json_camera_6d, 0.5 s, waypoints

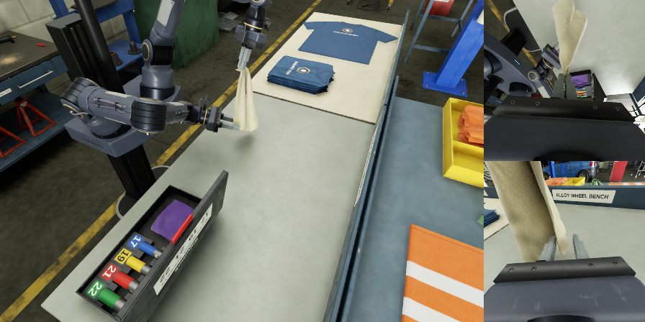R -20 -153 1120, 96 21 16, -5 73 -69, 33. L 0 -349 977, -28 82 50, 67 54 -51, 2. Base. Camera 855, -1 -69 -73
{"right": {"position": [-0.020, -0.153, 1.120], "rotation": [0.261, -0.654, -0.710, -0.050, 0.725, -0.687], "gripper": 0.033}, "left": {"position": [0.000, -0.349, 0.977], "rotation": [0.689, -0.185, 0.701, 0.667, 0.541, -0.513], "gripper": 0.002}, "base": [0.000, 0.000, 0.000]}

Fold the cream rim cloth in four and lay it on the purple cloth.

{"right": {"position": [-0.019, -0.153, 1.120], "rotation": [0.261, -0.654, -0.710, -0.048, 0.726, -0.686], "gripper": 0.000}, "left": {"position": [0.000, -0.350, 0.976], "rotation": [0.688, -0.186, 0.701, 0.668, 0.540, -0.512], "gripper": 0.000}, "base": [0.000, 0.000, 0.000]}
